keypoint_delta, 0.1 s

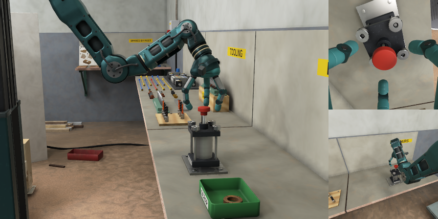R 129 228 1218, 0 100 0, -74 -1 67, 83, tips 0 -50 152, 44 25 152, -43 25 152. Base. Camera 433, 0 20 98, 100 1 0

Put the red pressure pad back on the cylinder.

R495467499503500498496501504t500500500i500500500m500500500 B500500500
